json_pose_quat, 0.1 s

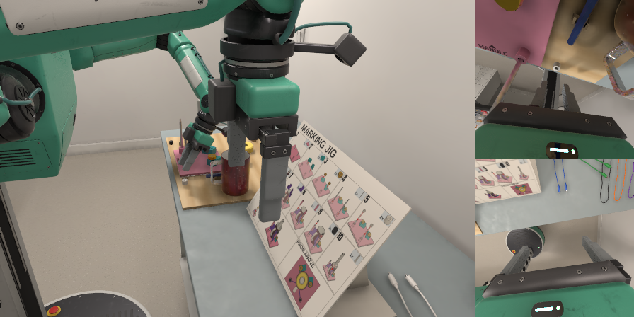R 425 -549 384, 0 0 -100, 0 -100 0, 110. L 427 95 80, -50 -8 -86, 17 -99 -1, 32. Base. Camera 313 -871 579, 26 86 -44, 96 -27 2
{"right": {"position": [0.425, -0.549, 0.384], "rotation": [0.001, -1.000, 0.000, 0.001], "gripper": 0.110}, "left": {"position": [0.427, 0.095, 0.080], "rotation": [0.018, 0.962, 0.083, -0.260], "gripper": 0.032}, "base": [0.000, 0.000, 0.000]}

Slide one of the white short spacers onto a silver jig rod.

{"right": {"rotation": [0.000, -1.000, 0.000, 0.000]}, "left": {"position": [0.427, 0.095, 0.062], "rotation": [0.019, 0.963, 0.081, -0.257]}}
